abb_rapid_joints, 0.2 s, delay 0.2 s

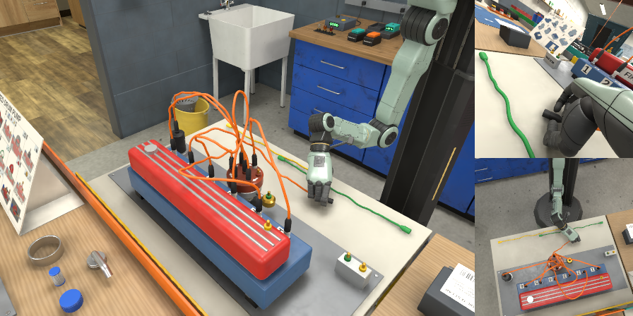R joints -13 4 115 36 -89 -34, 488 244 805, -6 19 -98, 52 84 13, 10, tips 23 36 128, 23 77 130, 8 53 89, -13 49 80. Torso joints 569. Base. Camera 982 1008 1618, -20 -78 -59, -97 25 -1
MoveAbsJ [-13.1,4.1,114.8,35.6,-88.8,-33.6], vmax, fine, tool0;
g_MoveTo 10.0;
Set_thumb [22.5,35.8,128.5];
Set_index [23.4,77.3,130.3];
Set_middle [8.2,52.5,89.2];
Set_ring [-13.5,48.5,79.7];
Set_torso [568.5];
Set_base [0.0,0.0,0.0];

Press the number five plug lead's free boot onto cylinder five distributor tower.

MoveAbsJ [-13.2,3.9,114.5,35.5,-88.3,-33.8], vmax, fine, tool0;
g_MoveTo 2.4;
Set_thumb [22.5,39.7,128.4];
Set_index [24.1,68.7,130.3];
Set_middle [8.2,52.3,89.1];
Set_ring [-13.5,48.5,79.2];
